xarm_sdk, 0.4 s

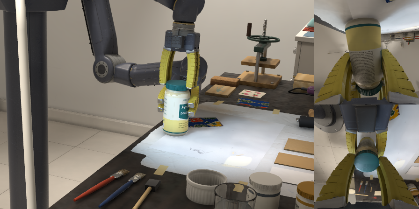R 641 144 152, 4 -8 -100, 90 43 0, 61. L 648 133 85, 51 -82 -27, 85 53 0, 70. Camera 1652 -874 515, -70 65 -29, 67 74 5
right.set_servo_cartesian([641.4, 143.9, 151.5, -180.0, 5.2, 115.3])
right.set_gripper_position(469)
left.set_servo_cartesian([648.5, 132.7, 84.8, -179.2, 74.5, 122.7])
left.set_gripper_position(540)

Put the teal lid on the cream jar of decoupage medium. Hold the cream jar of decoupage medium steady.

right.set_servo_cartesian([641.7, 143.0, 150.2, -180.0, 5.5, 63.3])
right.set_gripper_position(364)
left.set_servo_cartesian([647.7, 133.7, 84.8, -179.7, 75.0, 122.4])
left.set_gripper_position(409)
